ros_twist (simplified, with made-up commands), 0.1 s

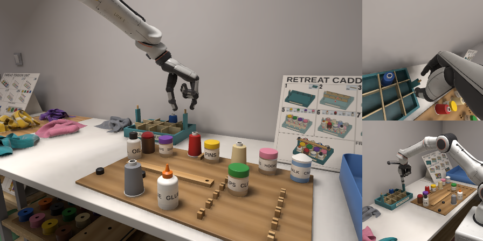R 830 -223 142, 1 -1 -100, 62 -79 1, 30, tips 21 31 177, 22 102 179, 9 62 103, -14 58 91, -31 56 82. Base. Camera -17 -573 298, 89 38 -23, 39 -92 -1

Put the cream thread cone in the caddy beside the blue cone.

twist: {linear: {x: -0.146, y: -0.174, z: -0.016}, angular: {x: -0.03, y: -0.06, z: -0.11}}
gripper: {position: 0.030}
thumb: {thumb_x: 0.000, thumb_y: 0.000, thumb_z: 0.000}
index: {index_x: 0.000, index_y: 0.000, index_z: 0.000}
middle: {middle_x: 0.000, middle_y: 0.000, middle_z: 0.000}
ring: {ring_x: 0.000, ring_y: 0.000, ring_z: 0.000}
little: {little_x: 0.000, little_y: 0.000, little_z: 0.000}
cmd_vel: {linear: {x: 0.000, y: 0.000}, angular: {z: 0.00}}
